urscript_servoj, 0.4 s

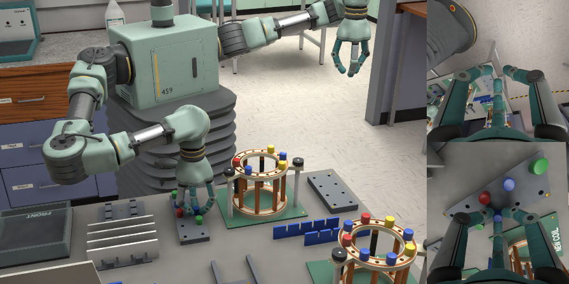R joints 76 35 -82 123 -140 118 127, 396 -128 31, 0 0 -100, -18 98 0, 17, tips 0 -16 146, 14 8 147, -14 8 147. L joints 120 74 -89 111 -134 152 60, 361 418 269, 0 0 -100, 14 99 0, 22, tips 0 19 147, 16 -10 146, -16 -9 147. Torso joints 294. Base. Camera 1258 -588 730, -76 46 -47, 53 85 -3
servoj([1.3262, 0.6144, -1.4396, 2.1488, -2.4388, 2.0582, 2.2122]) # right
rq_move(225) # right
set_thumb([0.000, -0.016, 0.146]) # right
set_index([0.014, 0.008, 0.147]) # right
set_middle([-0.014, 0.008, 0.147]) # right
servoj([2.0933, 1.2964, -1.5508, 1.9436, -2.3349, 2.6489, 1.0511]) # left
rq_move(216) # left
set_thumb([0.000, 0.019, 0.147]) # left
set_index([0.016, -0.010, 0.146]) # left
set_middle([-0.016, -0.009, 0.147]) # left
set_torso([0.294])
set_base([0.000, 0.000, 0.0000])

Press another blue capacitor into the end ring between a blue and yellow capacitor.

servoj([1.3548, 0.6118, -1.4182, 2.1560, -2.4172, 2.0911, 2.2340]) # right
rq_move(254) # right
set_thumb([0.000, 0.001, 0.137]) # right
set_index([-0.009, -0.005, 0.131]) # right
set_middle([0.008, -0.005, 0.132]) # right
set_index([0.017, -0.010, 0.146]) # left
